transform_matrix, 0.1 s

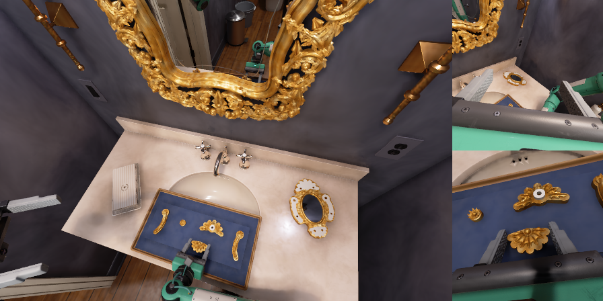R 495 -94 37, 74 -31 -60, -40 -92 -2, 69. L 480 65 594, 17 -96 -22, -97 -20 14, 110. Camera 381 -262 947, 50 1 -86, -12 -99 -8
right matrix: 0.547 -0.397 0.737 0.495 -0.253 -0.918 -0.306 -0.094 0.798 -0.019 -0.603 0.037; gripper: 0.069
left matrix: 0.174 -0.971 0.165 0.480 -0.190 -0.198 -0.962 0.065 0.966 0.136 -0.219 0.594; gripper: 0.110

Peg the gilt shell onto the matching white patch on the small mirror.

right matrix: 0.547 -0.396 0.737 0.495 -0.253 -0.918 -0.305 -0.094 0.798 -0.020 -0.603 0.040; gripper: 0.059
left matrix: 0.172 -0.971 0.166 0.480 -0.191 -0.198 -0.962 0.065 0.966 0.134 -0.219 0.594
